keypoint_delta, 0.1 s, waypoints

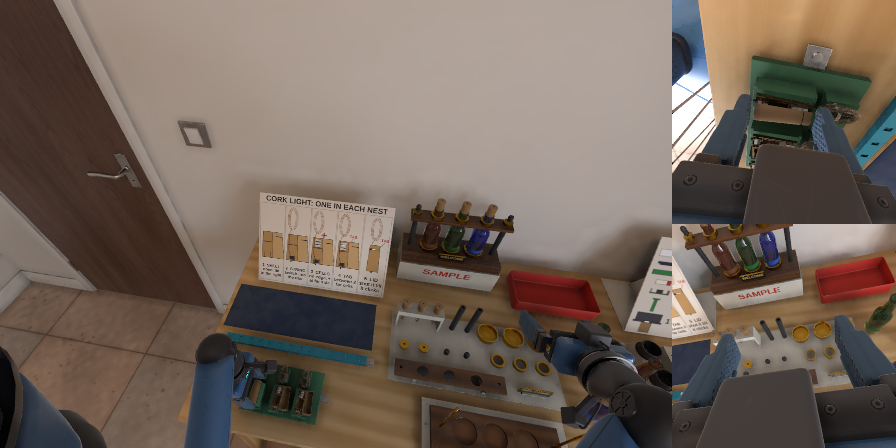R 399 563 276, 15 57 81, 98 0 -18, 94. L -211 895 265, 16 99 -3, 17 0 98, 62. Base. Camera 946, 0 73 68, 100 0 0

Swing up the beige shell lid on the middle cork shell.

R499500501502501499502501499 L502494499496500502496501502 B500500500
